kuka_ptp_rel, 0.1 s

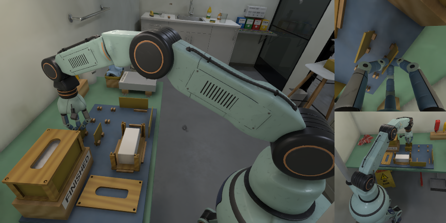R joints -16 57 50 -2 66 -20, 634 189 84, -1 -1 -100, 80 60 -1, 7, tips 0 -12 147, 9 6 148, -10 6 147. Torso joints 288. Base. Camera 63 403 572, 46 -66 -59, -78 -61 8

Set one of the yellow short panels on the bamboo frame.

PTP_REL {A1 0.00, A2 -0.10, A3 0.02, A4 0.00, A5 0.08, A6 0.00}
GRIP(2.4)
SET_thumb({thumb_x 0.0, thumb_y 1.3, thumb_z 0.9})
SET_index({index_x 2.6, index_y 1.1, index_z 0.2})
SET_middle({middle_x 3.2, middle_y -1.9, middle_z -0.7})
